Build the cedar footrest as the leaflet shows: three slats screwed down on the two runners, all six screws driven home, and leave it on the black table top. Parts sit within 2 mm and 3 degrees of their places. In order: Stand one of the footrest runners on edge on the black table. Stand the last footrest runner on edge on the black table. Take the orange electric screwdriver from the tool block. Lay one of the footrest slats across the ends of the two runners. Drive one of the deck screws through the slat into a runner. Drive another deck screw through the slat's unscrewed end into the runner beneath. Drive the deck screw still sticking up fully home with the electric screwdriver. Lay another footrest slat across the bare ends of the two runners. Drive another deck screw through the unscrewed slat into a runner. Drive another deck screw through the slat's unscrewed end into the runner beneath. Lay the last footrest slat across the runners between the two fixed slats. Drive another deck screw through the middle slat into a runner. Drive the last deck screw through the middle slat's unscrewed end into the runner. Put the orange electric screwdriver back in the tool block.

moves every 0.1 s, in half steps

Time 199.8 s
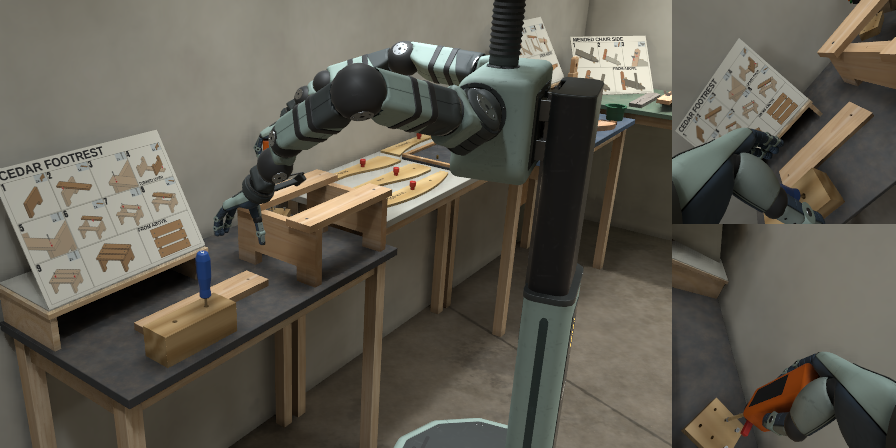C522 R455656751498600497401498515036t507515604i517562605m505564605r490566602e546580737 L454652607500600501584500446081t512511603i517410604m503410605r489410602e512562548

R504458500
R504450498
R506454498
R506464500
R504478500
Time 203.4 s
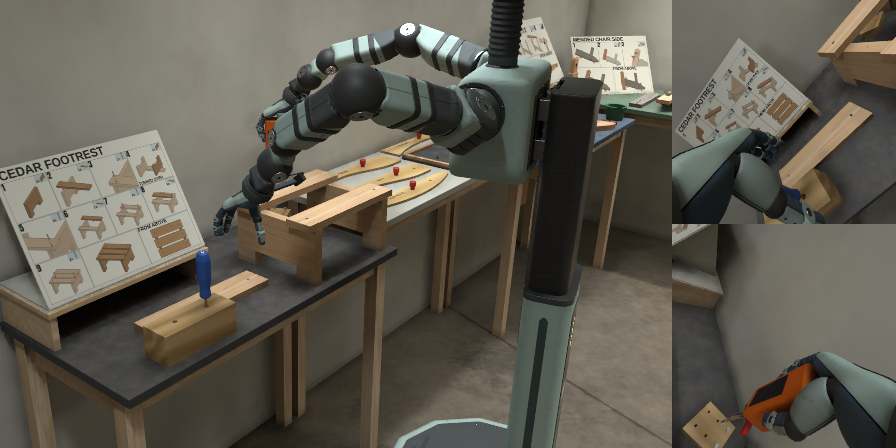C522 R457640750498600497401498516036t507515604i517562605m504564605r490566602e549569739 L454652607500600501584500446081t512511603i517410604m503410605r489410602e512562548

R540418487
R545408486
R547410486
R545412486
R547418486
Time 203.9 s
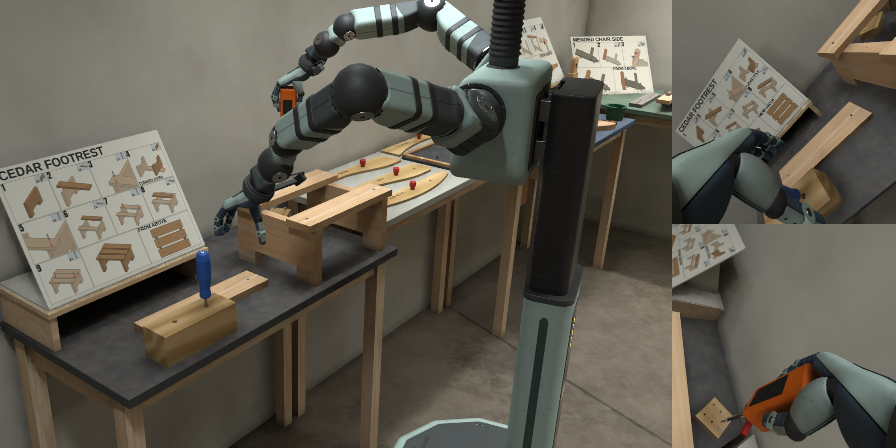C522 R469617747497600497401498516036t507515604i517562605m504564605r490566602e562553743 L454652607500600501584500446081t512511603i517410604m503410605r489410602e512562548

R555438482
R565464480
R575490479
R579510479
R563516482
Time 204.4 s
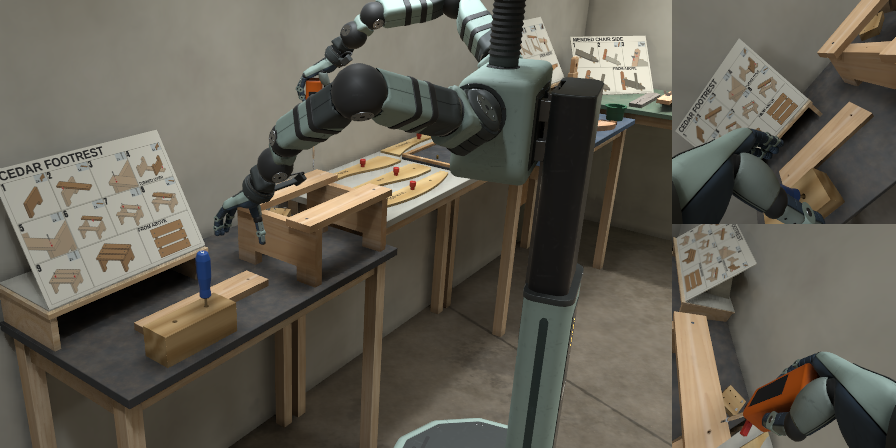C522 R487612741497600497401498516036t507515604i517562605m504564605r490566602e578545749 L454652607500600501584500446081t512511603i517410604m503410605r489410602e512562548

R540512487e521508517
R518506493
R506500496
hold
hold
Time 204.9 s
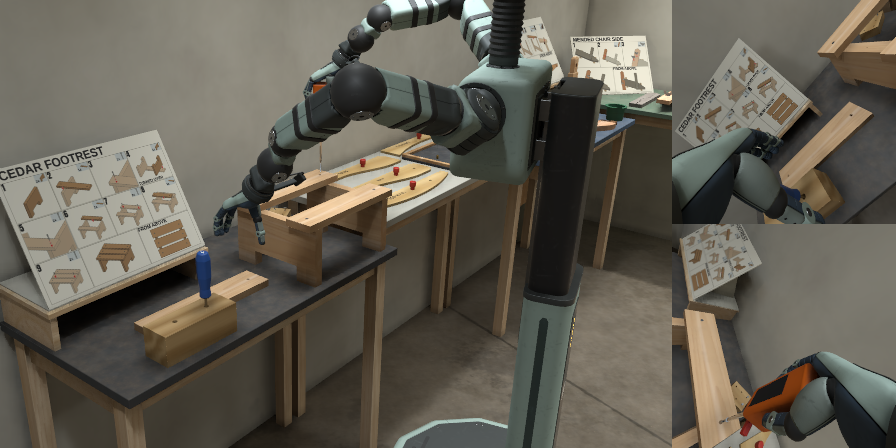C522 R490614740498600497401498516036t507515604i517562605m504564605r490566602e582546751 L454652607500600501584500446081t512511603i517410604m503410605r489410602e512562548

R504496500
hold
hold
hold
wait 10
Rt504538486i500478493r500494499
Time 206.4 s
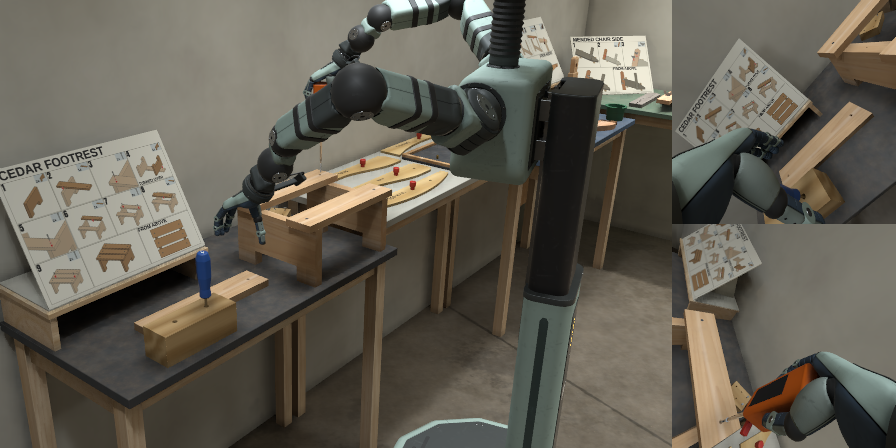C522 R490614740498600497401498516036t507515604i517562605m504564605r490566602e582546751 L454652607500600501584500446081t512511603i517410604m503410605r489410602e512562548

hold
hold
hold
hold
hold
hold
